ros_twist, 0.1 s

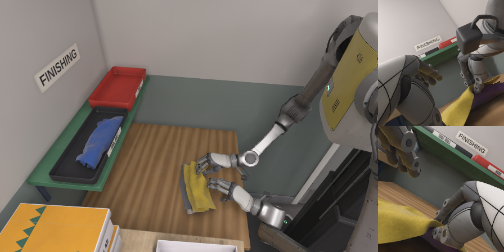R 483 42 58, 60 27 -75, 73 18 66, 3, tips 17 41 134, 24 58 136, 7 60 135, -11 55 132. L 383 116 74, 82 -13 -56, -57 0 -82, 99, tips 9 7 134, 25 -109 135, 7 -109 135, -12 -109 131. Base. Camera 363 647 885, 22 -71 -66, -94 -33 4

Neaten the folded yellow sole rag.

right_twist: {linear: {x: 0.005, y: -0.004, z: 0.021}, angular: {x: 0.03, y: 0.03, z: 0.12}}
right_gripper: {position: 0.000}
right_thumb: {thumb_x: 0.000, thumb_y: 0.000, thumb_z: 0.000}
right_index: {index_x: 0.000, index_y: 0.000, index_z: 0.000}
right_middle: {middle_x: 0.000, middle_y: 0.000, middle_z: 0.000}
right_ring: {ring_x: 0.000, ring_y: 0.000, ring_z: 0.000}
left_twist: {linear: {x: 0.020, y: -0.042, z: -0.009}, angular: {x: 0.08, y: -0.06, z: 0.18}}
left_gripper: {position: 0.099}
left_thumb: {thumb_x: 0.000, thumb_y: 0.000, thumb_z: 0.000}
left_index: {index_x: 0.000, index_y: 0.000, index_z: 0.000}
left_middle: {middle_x: 0.000, middle_y: 0.000, middle_z: 0.000}
left_ring: {ring_x: 0.000, ring_y: 0.000, ring_z: 0.000}
cmd_vel: {linear: {x: 0.000, y: 0.000}, angular: {z: 0.00}}
